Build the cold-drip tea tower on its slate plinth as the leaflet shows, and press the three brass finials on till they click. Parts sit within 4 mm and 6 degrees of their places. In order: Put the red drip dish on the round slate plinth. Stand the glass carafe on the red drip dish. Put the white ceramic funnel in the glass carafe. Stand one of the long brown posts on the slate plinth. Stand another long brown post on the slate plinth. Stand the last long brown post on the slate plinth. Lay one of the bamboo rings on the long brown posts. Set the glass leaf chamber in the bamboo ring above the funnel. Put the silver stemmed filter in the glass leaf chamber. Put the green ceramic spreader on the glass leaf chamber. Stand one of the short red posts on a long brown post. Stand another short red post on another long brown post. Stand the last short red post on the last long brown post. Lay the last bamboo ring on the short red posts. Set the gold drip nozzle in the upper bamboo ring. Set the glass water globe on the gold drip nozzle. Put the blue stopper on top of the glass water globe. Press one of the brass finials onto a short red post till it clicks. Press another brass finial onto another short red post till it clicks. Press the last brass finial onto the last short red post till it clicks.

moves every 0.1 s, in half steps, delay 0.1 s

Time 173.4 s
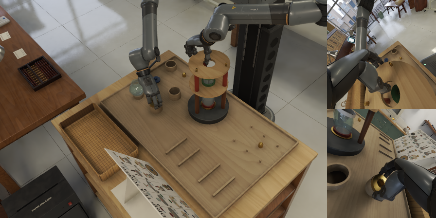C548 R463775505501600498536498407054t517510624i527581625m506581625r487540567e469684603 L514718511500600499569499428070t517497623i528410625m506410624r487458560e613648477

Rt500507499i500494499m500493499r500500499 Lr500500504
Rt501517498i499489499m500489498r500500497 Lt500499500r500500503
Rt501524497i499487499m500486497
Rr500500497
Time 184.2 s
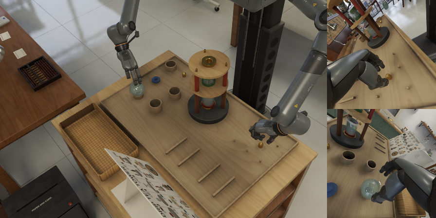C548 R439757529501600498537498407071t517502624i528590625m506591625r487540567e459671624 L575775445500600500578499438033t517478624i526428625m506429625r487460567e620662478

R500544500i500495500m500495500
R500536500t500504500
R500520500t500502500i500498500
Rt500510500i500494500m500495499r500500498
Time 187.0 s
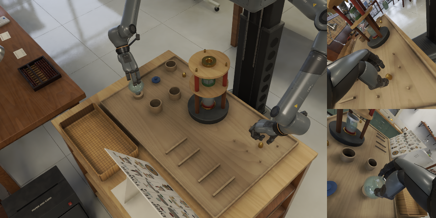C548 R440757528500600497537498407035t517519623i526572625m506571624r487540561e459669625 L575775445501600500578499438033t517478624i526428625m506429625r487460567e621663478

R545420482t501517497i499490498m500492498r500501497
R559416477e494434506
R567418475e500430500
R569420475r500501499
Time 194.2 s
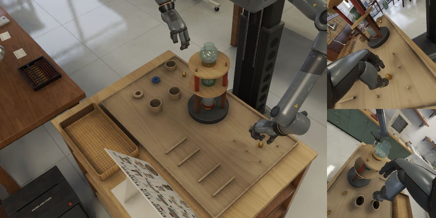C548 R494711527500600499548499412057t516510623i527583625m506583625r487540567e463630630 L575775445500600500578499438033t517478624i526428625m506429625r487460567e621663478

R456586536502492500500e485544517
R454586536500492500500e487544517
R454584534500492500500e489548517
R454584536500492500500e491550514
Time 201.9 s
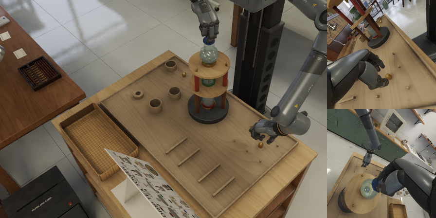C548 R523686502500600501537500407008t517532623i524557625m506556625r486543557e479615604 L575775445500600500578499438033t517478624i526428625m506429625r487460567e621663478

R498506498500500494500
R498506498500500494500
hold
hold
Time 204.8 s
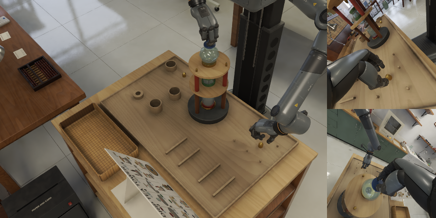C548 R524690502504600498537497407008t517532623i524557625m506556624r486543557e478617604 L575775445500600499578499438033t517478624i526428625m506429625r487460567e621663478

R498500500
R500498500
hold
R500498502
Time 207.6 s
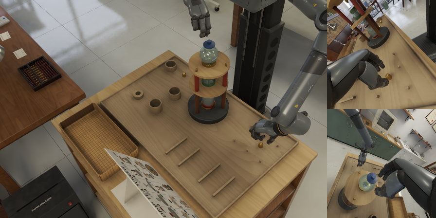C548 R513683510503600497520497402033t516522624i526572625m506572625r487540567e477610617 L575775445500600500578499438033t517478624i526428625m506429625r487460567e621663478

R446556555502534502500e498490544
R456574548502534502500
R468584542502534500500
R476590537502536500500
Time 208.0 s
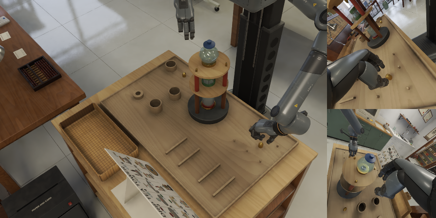C548 R504697521502600498495498400033t516522624i526572625m506572625r487540567e474612624 L575775445500600500578499438033t517478624i526428625m506429625r487460567e621663478

R484594533500536500500
R489594529500534502500
R495596526502534502500e471568469
R499598522502536500500e476568463
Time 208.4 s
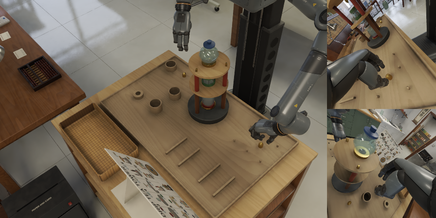C548 R501715527501600499472499404033t516522624i526572625m506572625r487540567e467624623 L575775445501600500578499438033t517478624i526428625m506429625r487460567e621663478

R505598520500536500500e482576457
R507598518500534500500e488578455
R509598520502534500500e496580452
R511598518502536502500e502586450
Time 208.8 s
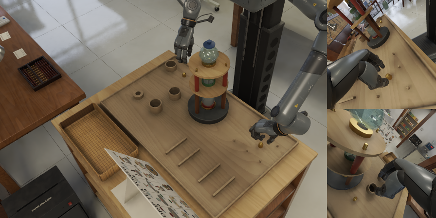C548 R502737532501600499448500415033t516522624i526572625m506572625r487540567e463639614 L575775445500600500578499438033t517478624i526428625m506429625r487460567e621662478

R515598517502536502500e506586452
R517598515500534500500e514588453
R519596513500532500500e520586459
R521594513502526500500e524584465
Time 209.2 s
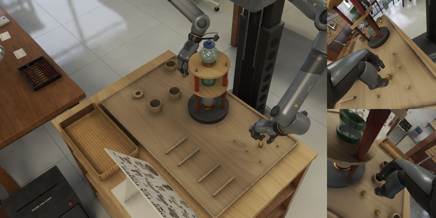C548 R505758535501600500427501432033t516522624i526572625m506572625r487540567e464658604 L575775445500600500578499438033t517478624i526428625m506429625r487460567e621662478

R518580509502518500500e523570475
R514560507e517548485
R508536504
hold
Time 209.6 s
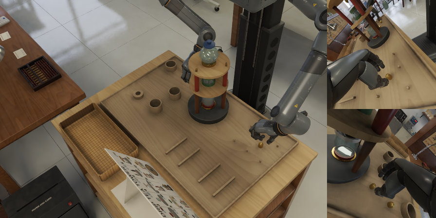C548 R509773537501600501420501440033t516522624i526572625m506572625r487540567e469673598 L575775445500600500578499438033t517478624i526428625m506429625r487460567e621663478

hold
hold
hold
R498516500498500500500
R498530500498502502500
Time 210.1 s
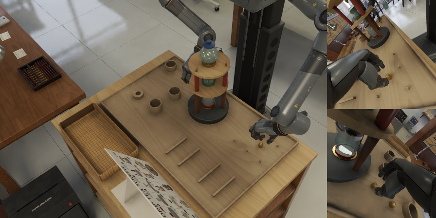C548 R509775537501600501420501440033t516522624i526572625m506572625r487540567e470675598 L575775445500600500578499438033t517478624i526428625m506429625r487460567e621663478

R498536502
R500532500
R500530500e508516496
R500524500e508512494
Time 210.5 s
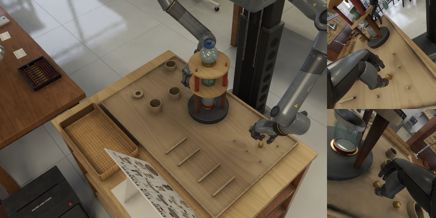C548 R508781537500600501420500441033t516522624i526572625m506572625r487540567e471680597 L575775445500600500578499438033t517478624i526428625m506429625r487460567e621663478

R500516500
hold
hold
hold
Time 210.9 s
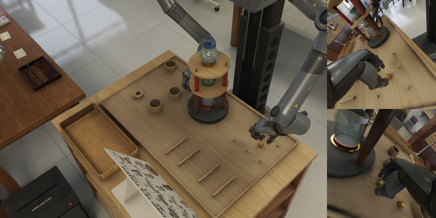C548 R508785537500600500420500441033t516522624i526572625m506572625r487540567e472682596 L575775445500600500578499438033t517478624i526428625m506429625r487460567e621663478

Rt500506500i500496500m500495500
hold
Ri500496500m500495500
Rt500505500i500495500m500495500
Rm500495500
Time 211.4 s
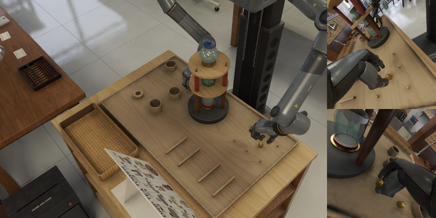C548 R508785537500600500420500441023t516527624i525568625m506567625r487540567e472682596 L575775445500600500578499438033t517478624i526428625m506429625r487460567e621663478

Rt500504500i500495500m500495500
Rt500505500i500495500m500495500
Rt500505500i500495500m500495500
Rt501500500i500500499m500497500
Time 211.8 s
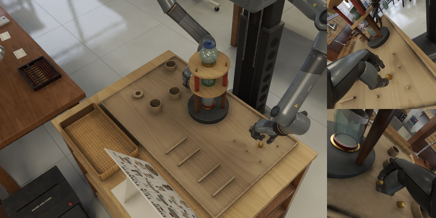C548 R508785537500600500420500441014t516531624i525563625m506561625r487540567e472682596 L575775445500600500578499438033t517478624i526428625m506429625r487460567e621663478

Rt501506498i500497499m500498499r500500499
Rt502513496i500495498m500496497r500500497
Rt501515495i499493498m500495497
R502484500t501511497i500494499m500496498r500500497
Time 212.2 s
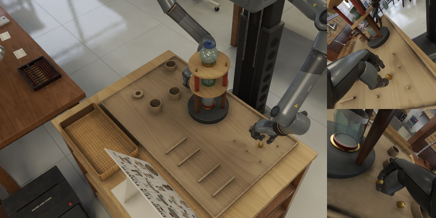C548 R508785537500600500420500441011t517533623i525563624m506560624r487540565e472682596 L575775445500600500578499438033t517478624i526428625m506429625r487460567e621663478

R504458498i499493498m500495498r500500497
R506430498500504500500r500500497e486458501
R510410498500512500500t501511497r500500497e486452501
R512398497500516500500t501513496m500494498r500500497e488450501
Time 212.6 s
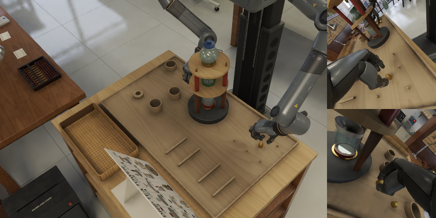C548 R510771536500600500417500444011t517533623i525562625m506559624r487540561e470674597 L575775445500600500578499438033t517478624i526428625m506429625r487460567e621663478

R510394500500520500500t501514496i499492498e490450500
R508394502500522500500t502515495m500494497r500501497e490450502
R506394504502522500500t502515495e492458504
R504394502502520500500i499491497e494460504
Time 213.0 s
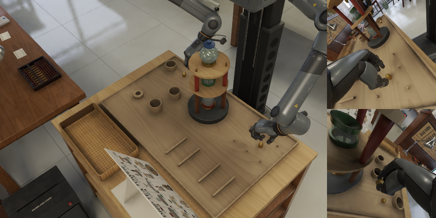C548 R511749536500600500410500457010t516534623i525562625m506559624r487541558e467664598 L575775445500600500578499438033t517478624i526428625m506429625r487460567e621663478

R502392500502520500500r500501499e494454502
R504394498502522500500e500458498 Le502500500
R506394492500522500500e508456492
R511398477500520500500e517430479
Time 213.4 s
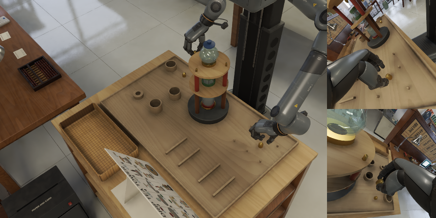C548 R512728536501600500405501470010t516534623i525562625m506559624r487542557e467657598 L575775445501600500578499438033t517478624i526428625m506429625r487460567e621663478

R518406463502520500500e538402462
R528420449502520500500e558398451
R537440436500518500500e568418447
R535466440500512500500e562448453
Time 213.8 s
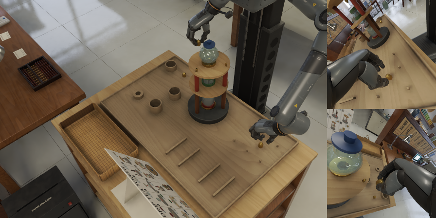C548 R517709525501600501401501486010t516534623i525562625m506559624r487542557e478635588 L575775445501600500578499438033t517478624i526428625m506429625r487460567e621663478

R524488457e541476468
R511500475
hold
R498500500
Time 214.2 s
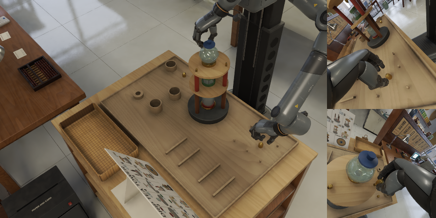C548 R521707519500600501401501488010t516534623i525562625m506559624r487542557e484632583 L575775445500600500578499438033t517478624i526428625m506429625r487460567e621663478

hold
hold
hold
hold
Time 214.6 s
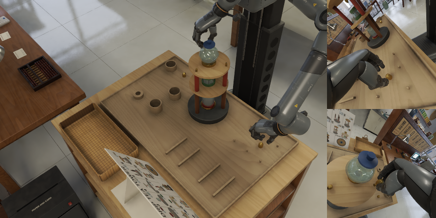C548 R521707519500600501401501488010t516534623i525562625m506559624r487542557e484632584 L575775445500600500578499438033t517478624i526428625m506429625r487460567e621663478

hold
hold
hold
R502502500498500502500
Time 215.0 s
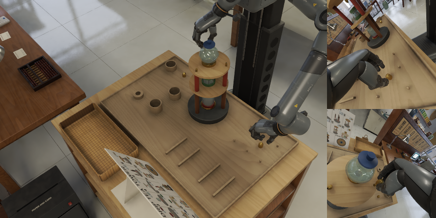C548 R521707519501600501401501488010t516534623i525562625m506559624r487542557e484632584 L575775445501600500578499438033t517478624i526428625m506429625r487460567e621663478

R502506502496500504500
R502508502494500506500
R502508502494500506500
hold
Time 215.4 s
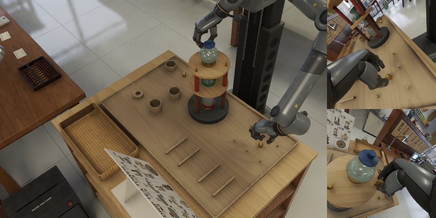C548 R521709519497600498401497488010t516534623i525562625m506559624r487542557e485632583 L575775445500600500578499438033t517478624i526428625m506429625r487460567e621663478

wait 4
R500500500
hold
hold
R500504500 L498514500
R500510500 L498528500e500530502
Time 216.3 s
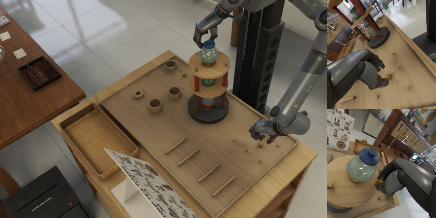C548 R521709519496600497401496488010t516534623i525562625m506559624r487542557e485632583 L575775445500600500578499438033t517478624i526428625m506429625r487460567e621663478

R500512500 L498534500e500538502
R500512500 L502532500e500536502
R500512502 L500528500e496532500
R500512502 L500524502e498524502
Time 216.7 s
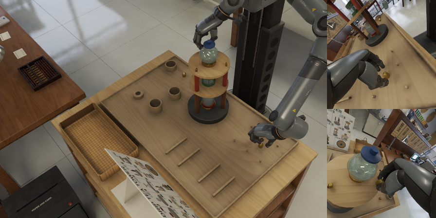C548 R521712519496600497401496488010t516534623i525562625m506559624r487542557e485634582 L575782445501600500578500438033t517478624i526428625m506429625r487460567e620671479

L500514502
R500502500
hold
hold
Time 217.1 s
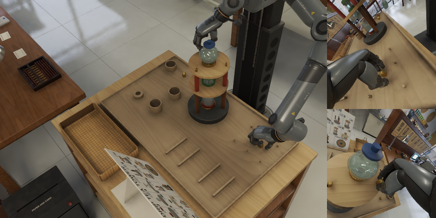C548 R521713519496600497401496488010t516534623i525562625m506559624r487542557e485634582 L575785445501600500578499438033t517478624i526428625m506429625r487460567e620673479

Rt502519493i499488496m500492497
Rt504532485i498481492m500486493r500500501
R500506500t507542476i498475489m500480490
R500512500m500480489
R500516502t508541476i498475488m500479488r500501499
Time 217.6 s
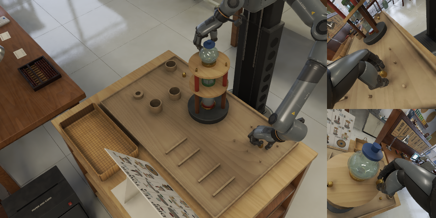C548 R521713519496600497401496488008t515536623i525562624m506559624r487542557e486635581 L575785445501600500578499438033t517478624i526428625m506429625r487460567e620673479

R498522500
R498526500t509540477
R498530500t509541476i498476490m500478488
R498530500
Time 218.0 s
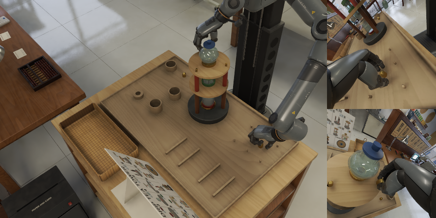C548 R521714519495600496401495488008t515536622i525561624m506559624r486543556e486635581 L575785445500600499578499438033t517478624i526428625m506429625r487460567e620673479

L498502496
R498518500
R498508500
R498500500
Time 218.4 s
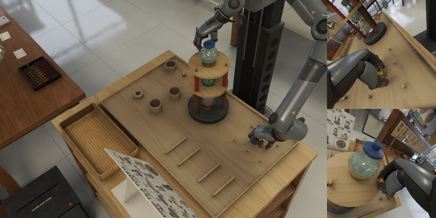C548 R521714519495600497401495488008t514536622i525562625m506559624r486543556e486635581 L575785445500600499578499438033t517478624i526428625m506429625r487460567e620673479

R498492500
R500492502
hold
hold
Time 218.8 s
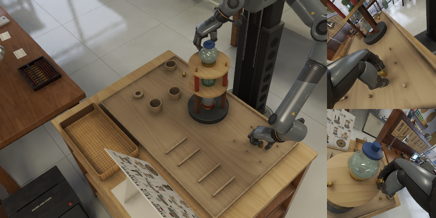C548 R521713519496600497401496488008t514536622i525563625m506559624r486543556e485635581 L575785445501600500578499438033t517478624i526428625m506429625r487460567e620673479

R500496500
hold
hold
hold
